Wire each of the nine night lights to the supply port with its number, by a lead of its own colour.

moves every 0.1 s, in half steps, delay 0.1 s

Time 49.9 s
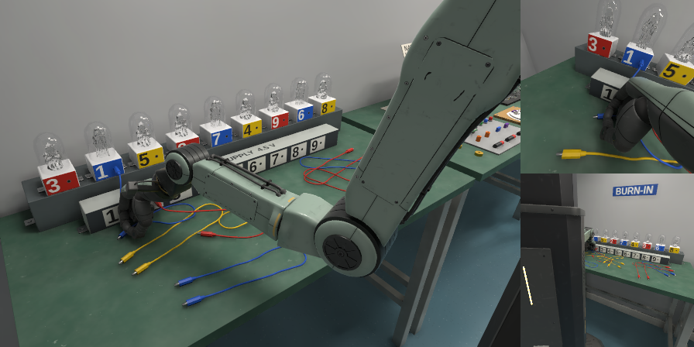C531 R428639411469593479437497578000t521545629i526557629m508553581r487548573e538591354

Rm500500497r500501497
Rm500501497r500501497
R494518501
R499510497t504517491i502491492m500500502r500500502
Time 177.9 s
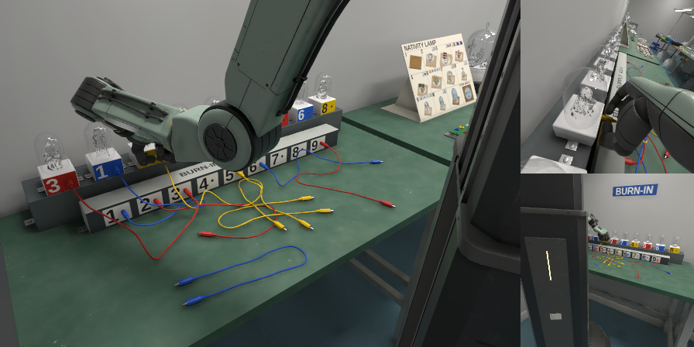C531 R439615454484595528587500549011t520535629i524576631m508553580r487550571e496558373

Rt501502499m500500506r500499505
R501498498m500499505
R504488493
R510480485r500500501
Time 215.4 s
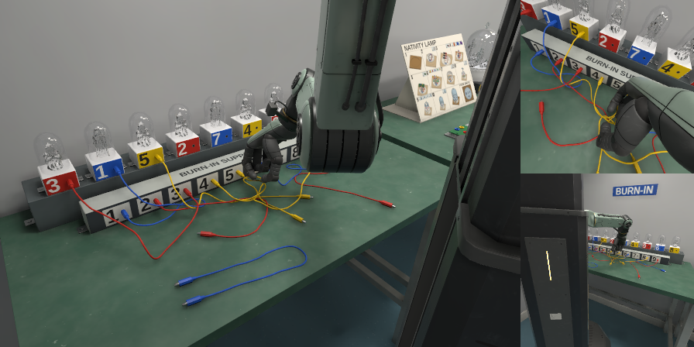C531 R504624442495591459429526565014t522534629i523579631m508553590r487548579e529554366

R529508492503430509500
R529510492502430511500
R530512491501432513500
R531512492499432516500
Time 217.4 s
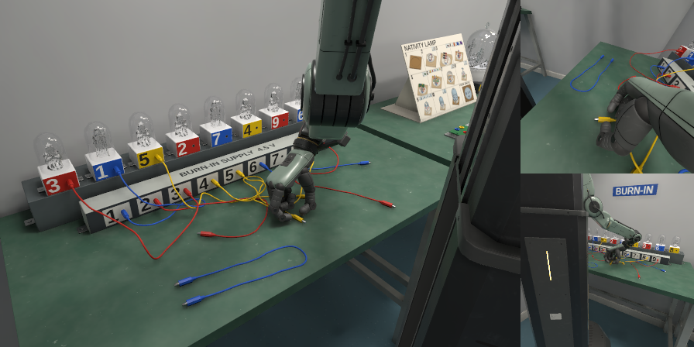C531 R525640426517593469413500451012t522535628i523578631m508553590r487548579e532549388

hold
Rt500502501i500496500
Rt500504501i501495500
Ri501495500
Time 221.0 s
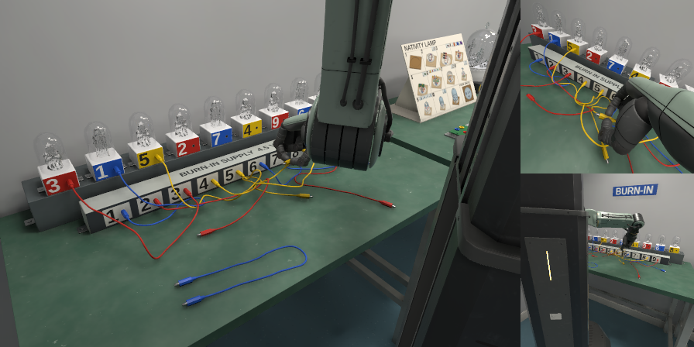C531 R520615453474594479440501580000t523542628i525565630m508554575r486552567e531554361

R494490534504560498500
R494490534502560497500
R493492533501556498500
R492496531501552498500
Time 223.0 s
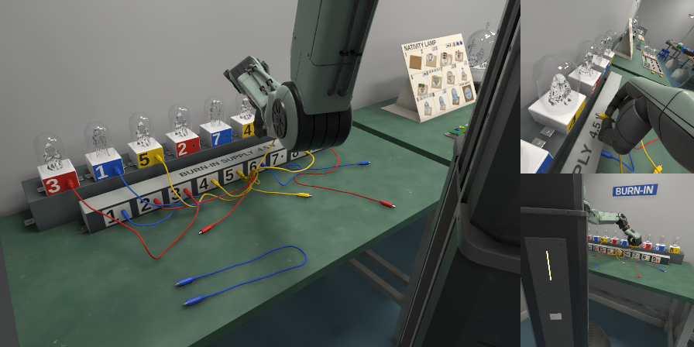C531 R507615493483595525582499557000t523542628i525565630m508554575r486552567e521551377

Ri504484490
Rt501514492i502488493r500500499
Rt501510495i502492496m500500499r500501499
Rt500508495i499493496
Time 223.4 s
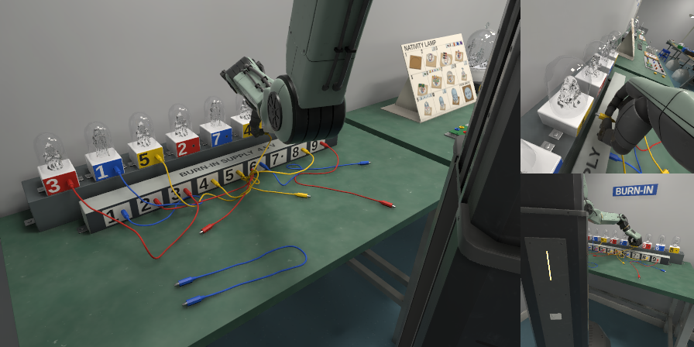C531 R506616495483595525582500557000t523542628i530565630m508554575r486552567e520551378

hold
Rt501509496m500500501r500499501
hold
hold
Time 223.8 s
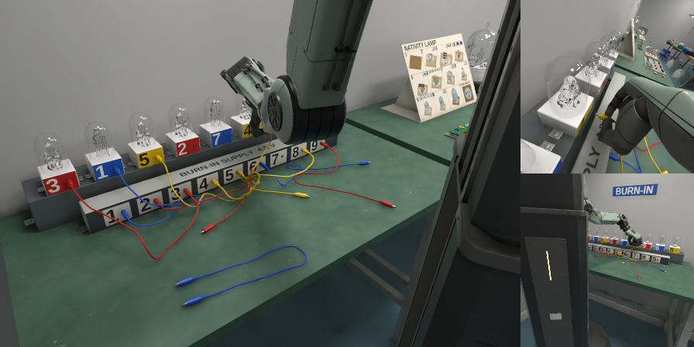C531 R506616495483595525582500557000t523541628i525565630m508554574r486552567e520551378

R496500507497502501500
R490500515496504500500
R489498517497504498500
R491500513498504499500
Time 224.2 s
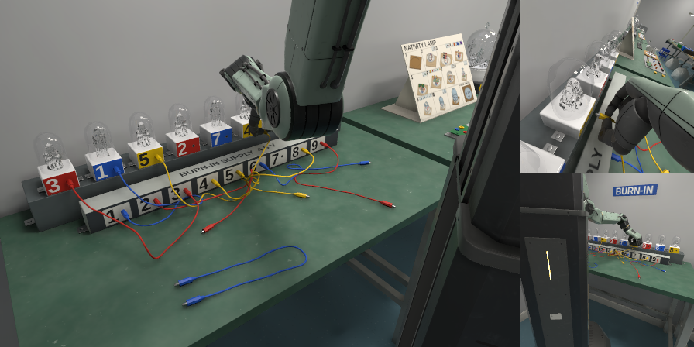C531 R505616496483596524583501556000t523542628i525565630m508554575r486552567e519550381

R491500511500504500500
R492498509500506500500
Rt502510495i502491495
R496498507t503512494i502489494
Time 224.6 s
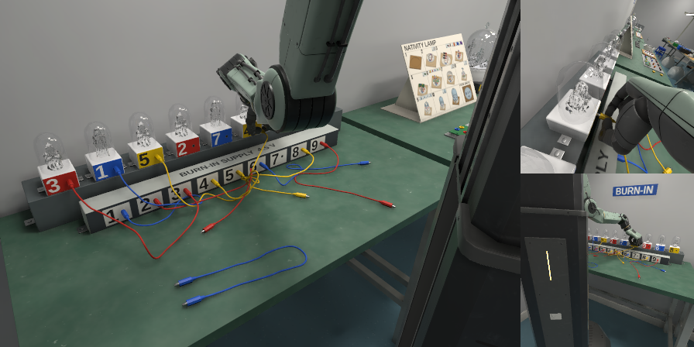C531 R504615498485596523585501553000t522542628i525566631m508554575r486552567e517549385

Rt503514493i503487493
Rt503516491i503485491
Rt504518490i504483490
Rt504522487i504480487
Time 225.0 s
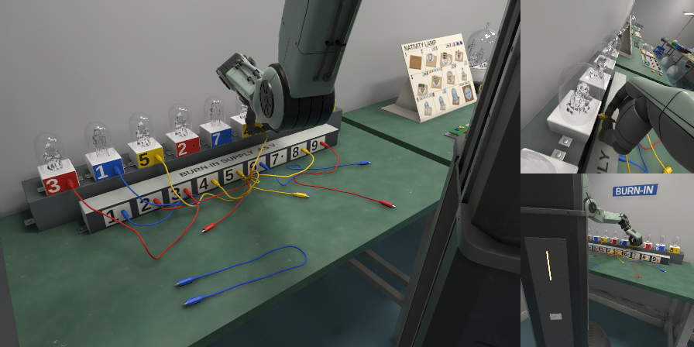C531 R503616498485596523585501553000t522542628i525565630m508554575r486552567e517549385

R497498505i504480486
R495498508500502500500t505524486i505478486
R492498512
R490498515500502500500
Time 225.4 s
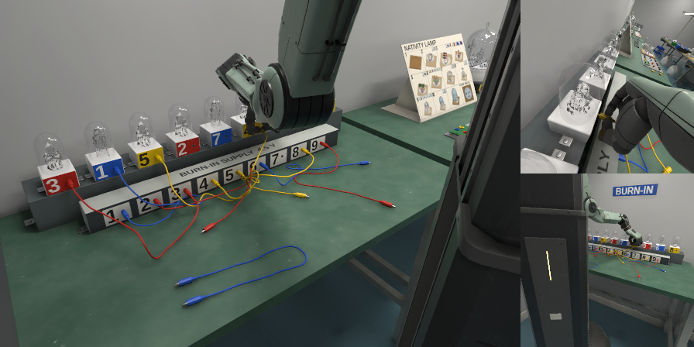C531 R503616499485596523586501552000t522542628i525565631m508554575r486552567e516548386

R489496517
R485496519498500499500
R484498521498502499500
R486498517t504524486i505477484
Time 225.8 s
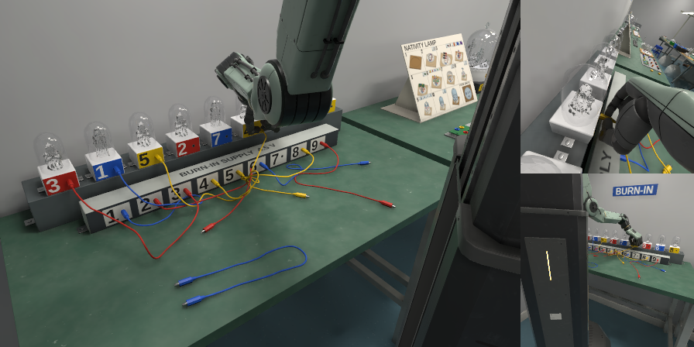C531 R502616500486596523586501551000t522542628i525565631m508554575r486552567e516548388

R486494515
hold
hold
R493498507
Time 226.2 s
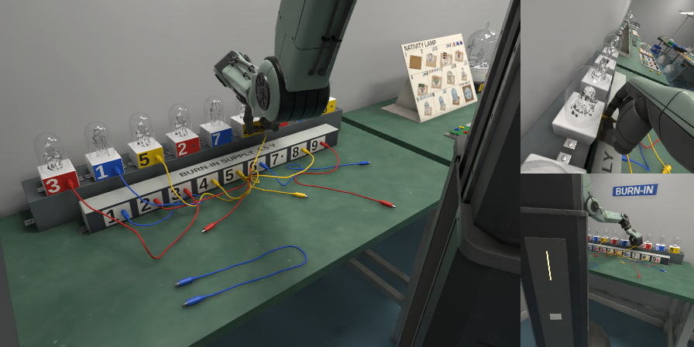C531 R502615500486597522587501550000t520543628i525565631m508554575r486552567e515547389

R499498502500500500500t504518490i504482488
R499498502t501506497i501493497
Rt499500500i500500501
Rt500499500i500501500
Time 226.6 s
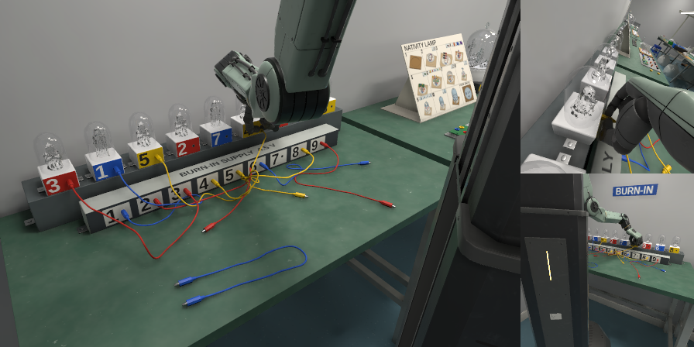C531 R502615500486597522587501550000t521543629i525565631m508554575r486552567e515547389

hold
R497502501t500499499i500500499
Rt500497499i500502499
Rt501493500i499508499m500499504r500499503
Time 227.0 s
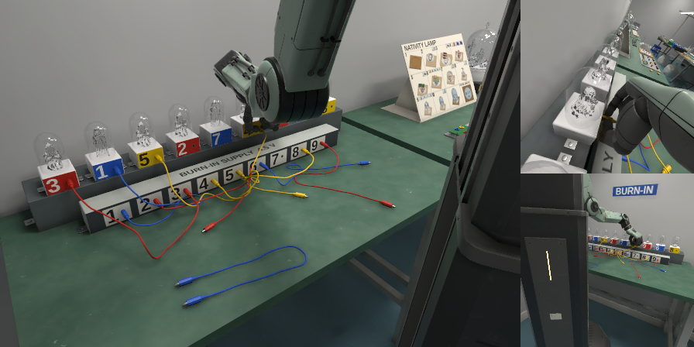C531 R502615500486597522587501550001t520541629i524568632m508554575r486552567e515547389

Rt502491501i499513498m500499507r500499506
Rt502495500i499509499m500500507r500499506
Rt501499500i500503500m499500507r500499507
Rt500502500m499499506r500499506
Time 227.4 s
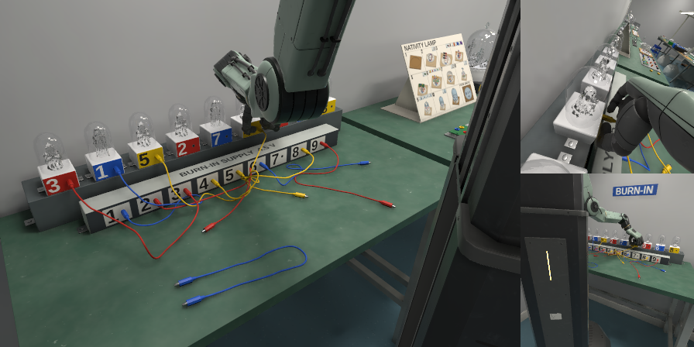C531 R502615500486597522587501550015t522533628i523579630m508554583r486550574e515547389

Rm500499505r500498505
Rt500501500
R501498498m500500502
R506490494
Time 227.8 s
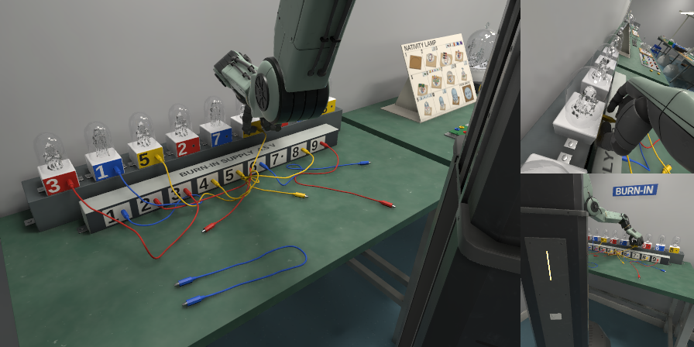C531 R502615500486597522587501550012t522534629i524579630m508552588r486548579e515547389

R511480486
R518476476
R522478469
R521484471
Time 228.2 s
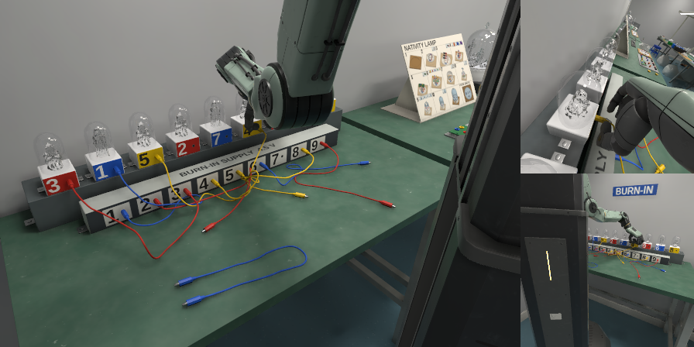C531 R505611496486597522587501550012t522535628i524579630m508552589r486548580e518550383

R517488478
R509494489
hold
hold
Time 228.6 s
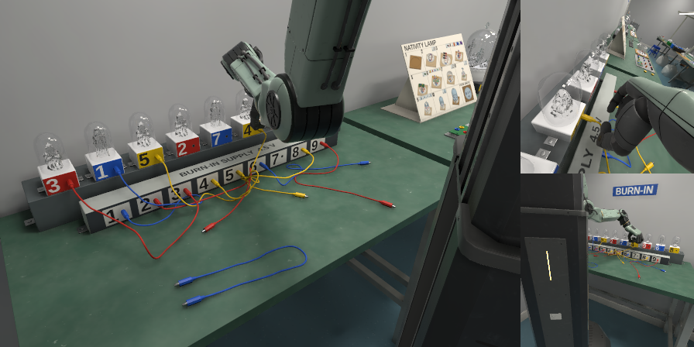C531 R508609492486597522587501550012t522535628i524579630m508552589r486548580e520551379

hold
R494486484500498500500
R486472467500494500500
R479462448502476501500
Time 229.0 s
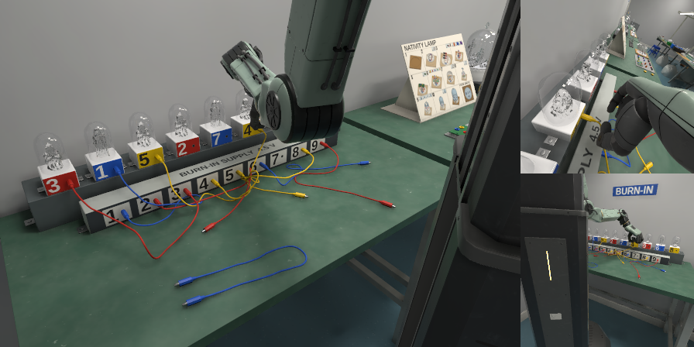C531 R507608491486597522586501550012t522535628i524579630m508552589r486548580e520551378

R473458438501458503500
R475464439501444503500
R480474447503438502500
R481482452503438502500
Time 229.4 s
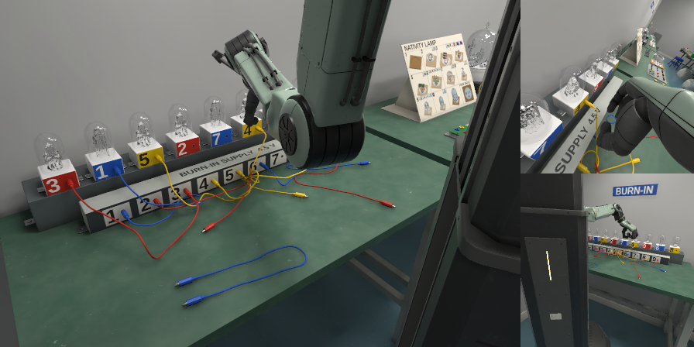C531 R502599479480596518569501573012t522535628i524579630m508552589r486548580e525554363

R480484456501440503500
R482486458501442503500
R482490458501442506500
R480494456501442506500
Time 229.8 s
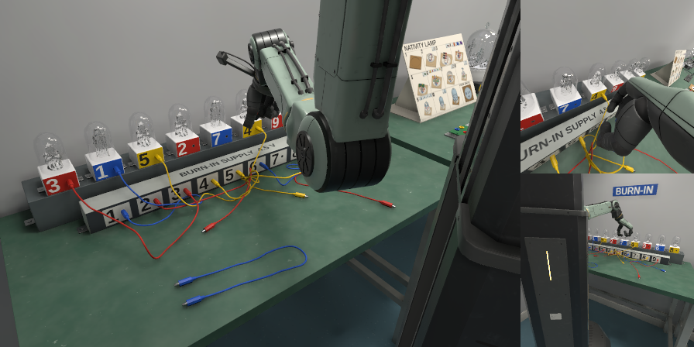C531 R497596468473596508529501596012t522535629i524579630m508552590r486548580e529555351

R480498456500442504500
R479500458500440504500
R478506457498438503500
R479512455498438503500
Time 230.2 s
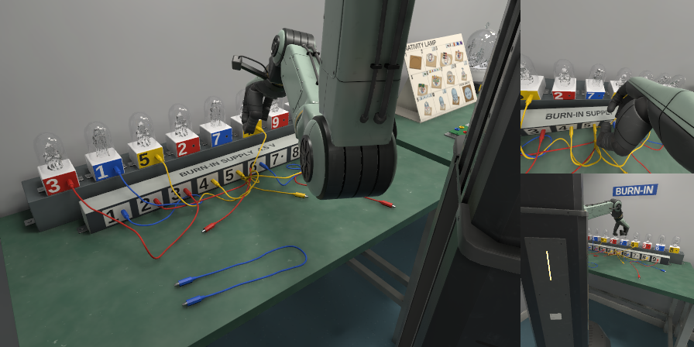C531 R493595457469595495484500599012t522535629i524579630m508552590r486548580e529555347

R477516454498436503500
R477518454498436503500
R476524452495436504500
R475530450495436504500
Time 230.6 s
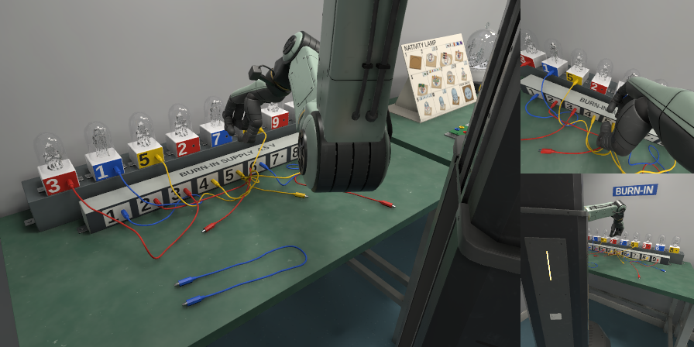C531 R488598446474595480440500580012t522535628i524579630m508552590r486548580e529555351

R475554450496446502500
R476586452497458501500
R479602455497472501500
R484602466
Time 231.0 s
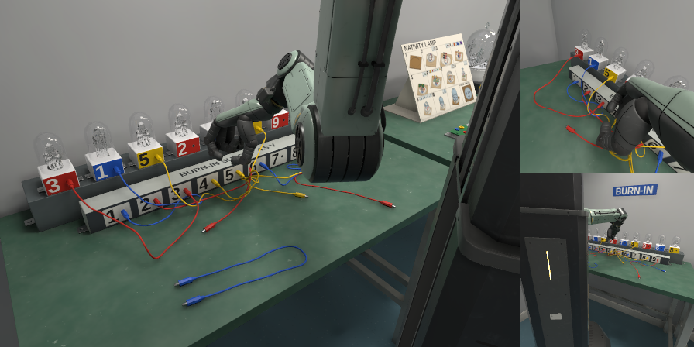C531 R483610435483594469413500549012t522535628i524579630m508552590r486548580e528555356

R491584477
R495558485
R497530493
R499510497
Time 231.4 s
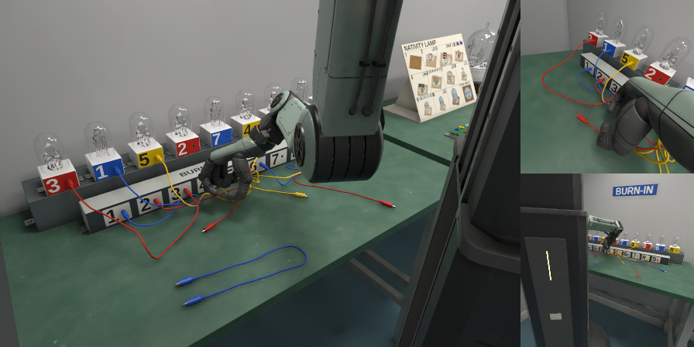C531 R480630429485593468410501545012t522535628i524579630m508552590r486548580e528555356

hold
hold
hold
hold
R494508487500504500500
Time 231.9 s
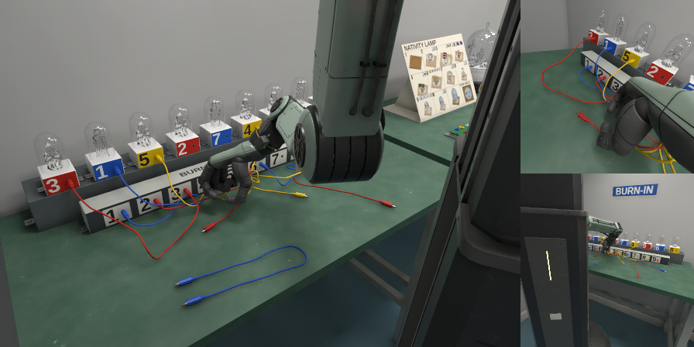C531 R480630429485593468411501545012t522535628i524579630m508552590r486548580e528555356

R485518471499508502500
R479524458499510502500
R478526453502512501500
R482530462502512501500
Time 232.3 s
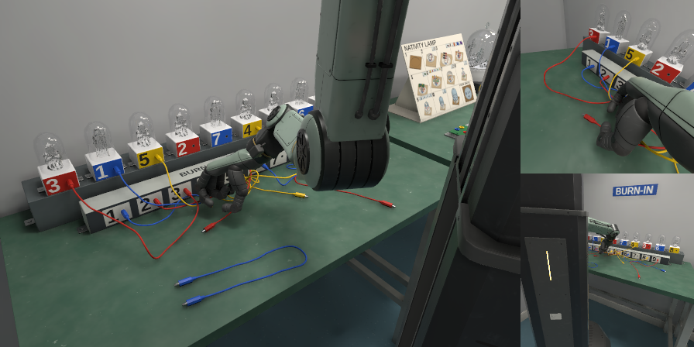C531 R477634422482593468414500550012t522535628i524579630m508552590r486548580e530555347

R487532475500508500500
R495530490
R498522499
R500512500
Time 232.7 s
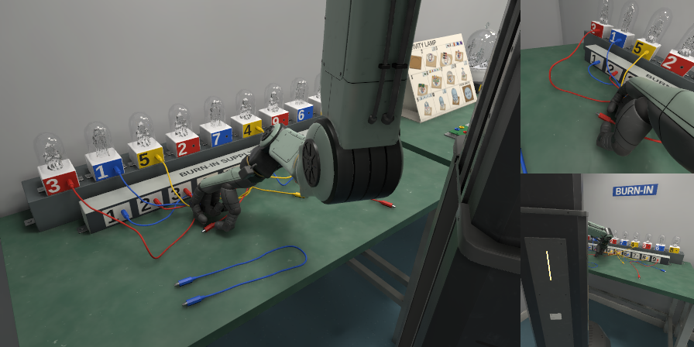C531 R474640417481593470416500554012t522535628i524579630m508552590r486548580e530555345

R501504498
Rt500503500i500497500
Rt500504500i500495500
hold
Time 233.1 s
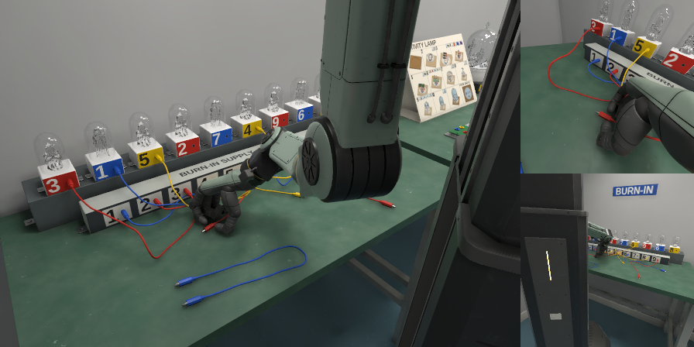C531 R474641418481593470416500554011t522535628i524578630m508552590r486548580e530555346

Ri500495501
Rt499502501i500496501
Ri500495500
Rt500502501i501495500
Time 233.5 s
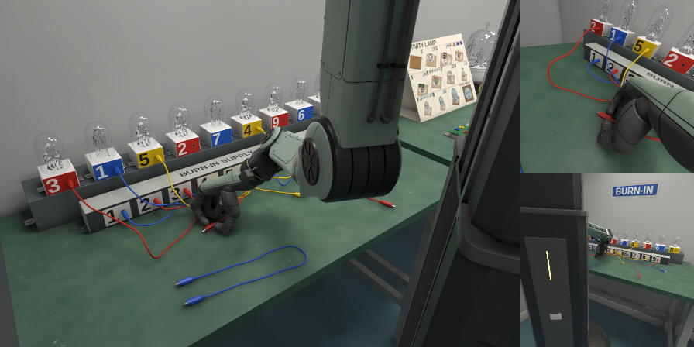C531 R474641418480593470416500554005t523539628i524572631m508552589r486548580e530555346

Rt500503500i501495500
Ri500498500
Rt500503499i500496498m500500499
Rt501511495i502489494m500500497r500501497
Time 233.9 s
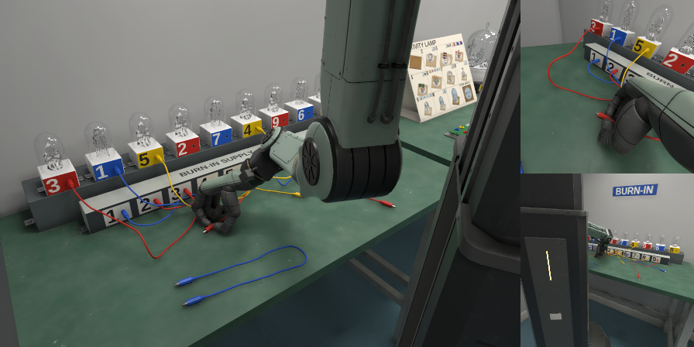C531 R474641418481593470416500554000t523541628i525568631m508552590r486548580e530555346

Rt502518491i504482489m500500496r500500496
Rt502519490i504482488m500500496
Ri504482489m500500496r500500497
Rt503519490m500500496r500500497
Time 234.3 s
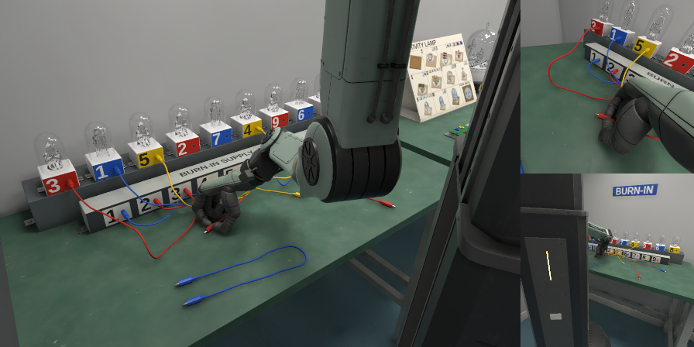C531 R474641418481593470416500554000t522542627i525565630m508553585r486548576e530555346

Rm500500496r500501497
Rt503520490m500500496r500501497
R500494500m500500496r500501497
R500476500
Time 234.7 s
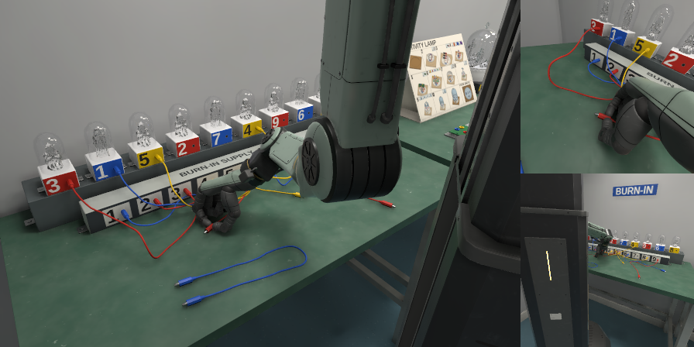C531 R474641418481593470416500554000t522542628i525565630m508553580r486549572e530555346

R500456500t503519490i504482489m500501497r500501497
R501444503t502514493i503486492r500501497
R500432507t501510495i502489494m500501498r500501497
R499418513t502512494i503488493r500502498
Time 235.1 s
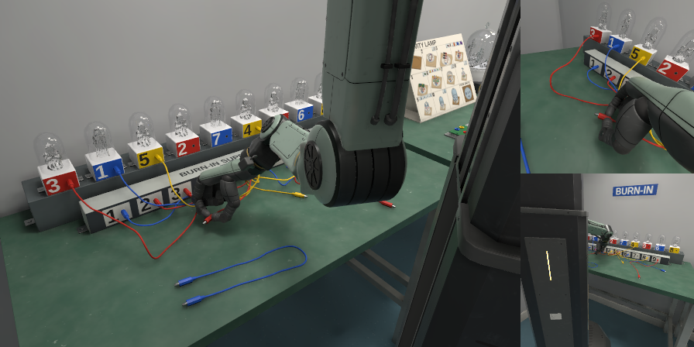C531 R474633418481593470416500554000t522543628i525566631m508554576r486550568e531554343

R498410522497506498500t502515493i503486492
R499410528494516494500t502517491i501484490r500501500
R498422529490528489500t504519490i499484490
R496446528485542483500t505521488i503481487
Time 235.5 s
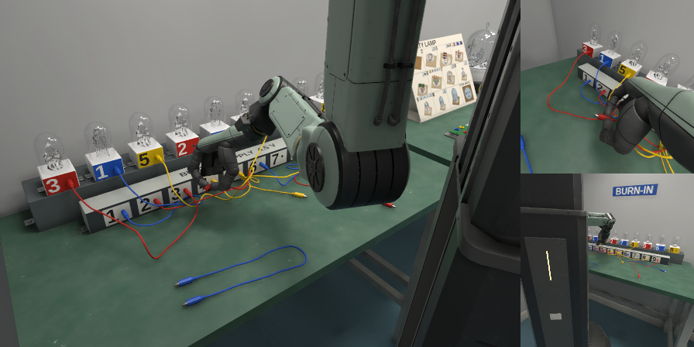C531 R474614422481593470420503559000t520542629i526565631m508554575r486552567e531554342

R497468527481548481500
R498478525479550481500
R500482526479552484500
R501486524480554487500
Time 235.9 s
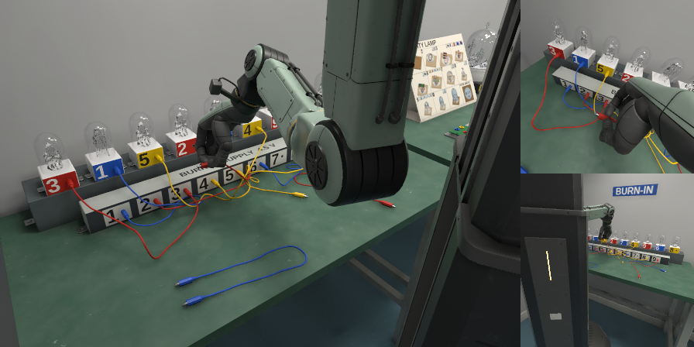C531 R474605428482591463446522581000t521543628i525565631m508554575r486552567e531555345

R502488523482554491500
R502490523487554494500
R502494523492556497500
R501500520498556499500
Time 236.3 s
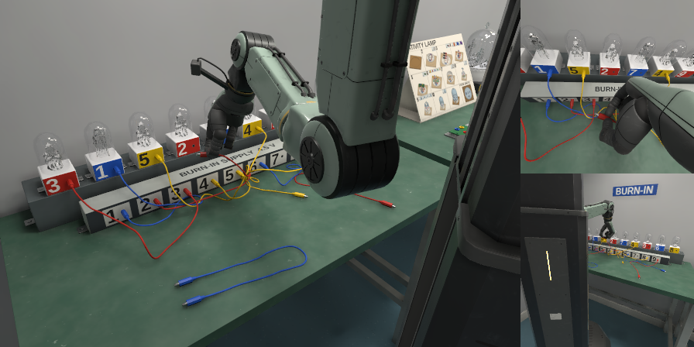C531 R474602433472588461485536592000t521543628i525565631m508554575r486552567e530555349

R500504519507554497500
R501506517512552496500
R500510514516552494500
R499514513518550490500
